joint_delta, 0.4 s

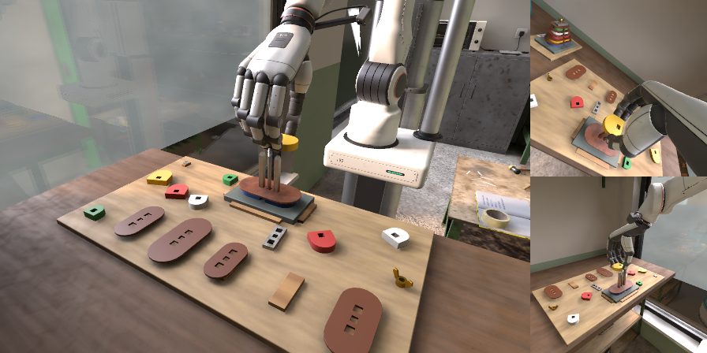R joints 14 -11 124 6 37 -33, 548 -71 169, 0 0 -100, 100 -2 0, 45, tips 22 34 176, 30 100 178, 6 100 178, -18 94 173, -39 98 155. Torso joints 459. Base. Camera 1054 184 380, -77 -44 -47, -51 86 1

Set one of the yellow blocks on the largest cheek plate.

R505512512537481458485t501515497i499491498m501494499r500500500l500501500 B500500500
